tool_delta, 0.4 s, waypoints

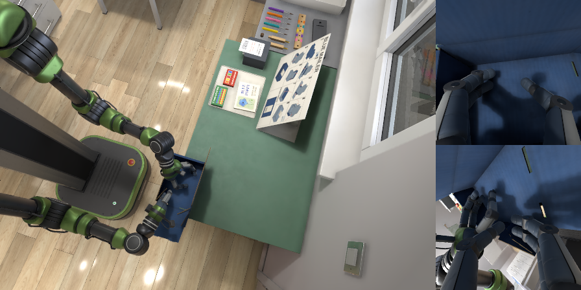R -170 1177 131, 21 70 68, -53 67 -52, 10, tips 0 -15 145, 12 13 147, -12 13 147. L -86 1213 204, 57 79 -22, -47 10 -88, 44, tips 0 30 145, 12 -30 147, -12 -33 145. Base. Camera 1995, 3 96 29, 100 -3 0

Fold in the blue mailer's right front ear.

R517536474500499500499t500499500i500500500m500500500 L490499512501498502501t500502501i500500500m500503501 B500500500
